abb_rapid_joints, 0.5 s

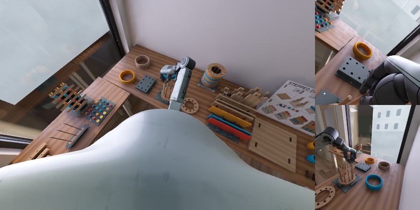R joints 13 26 88 37 -99 -62, 655 -4 1002, 1 2 -100, 50 87 2, 3, tips 20 45 149, 31 67 150, 8 67 150, -13 48 77. Torso joints 753. Base. Head 5 64. Camera 91 4 1712, 43 4 -90, 9 -100 0
MoveAbsJ [13.3,26.5,88.1,37.0,-99.2,-62.1], vmax, fine, tool0;
g_MoveTo 3.1;
Set_thumb [19.5,45.0,148.9];
Set_index [31.0,67.3,149.8];
Set_middle [7.9,67.2,150.1];
Set_ring [-13.4,48.4,76.8];
Set_torso [753.3];
Set_base [0.0,0.0,0.0];
Set_head [5.4,64.1];

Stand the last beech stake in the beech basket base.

MoveAbsJ [13.6,26.6,87.0,36.7,-98.9,-62.9], vmax, fine, tool0;
g_MoveTo 0.2;
Set_thumb [20.2,47.3,147.9];
Set_index [30.7,65.9,149.3];
Set_middle [8.4,67.0,149.1];
Set_ring [-13.5,48.4,77.6];
Set_base [0.1,0.0,0.0];
